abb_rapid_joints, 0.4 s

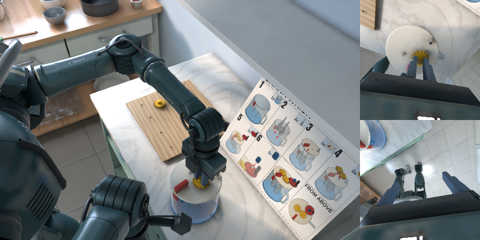R joints -19 134 43 133 -49 74 -119, 292 -197 1142, 0 0 -100, 0 -100 0, 110. L joints 97 12 -97 81 -82 86 -87, 486 5 1023, 0 -1 -100, 43 -90 1, 16. Torso joints 439. Base. Camera 315 -424 1746, 17 65 -74, 97 -25 0
T_ROB_R: MoveAbsJ [-18.8,133.6,42.9,133.1,-48.7,73.8,-119.3], vmax, fine, tool0;
T_ROB_R: g_MoveTo 110.0;
T_ROB_L: MoveAbsJ [97.0,12.4,-96.6,81.0,-82.3,85.7,-86.8], vmax, fine, tool0;
T_ROB_L: g_MoveTo 15.6;
Set_torso [438.6];
Set_base [0.0,0.0,0.0];

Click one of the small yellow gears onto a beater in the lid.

T_ROB_R: MoveAbsJ [-19.2,133.8,42.8,132.6,-48.7,73.8,-119.6], vmax, fine, tool0;
T_ROB_L: MoveAbsJ [94.9,12.0,-97.7,80.3,-83.9,83.8,-87.1], vmax, fine, tool0;
T_ROB_L: g_MoveTo 0.0;
Set_base [0.1,0.0,0.0];
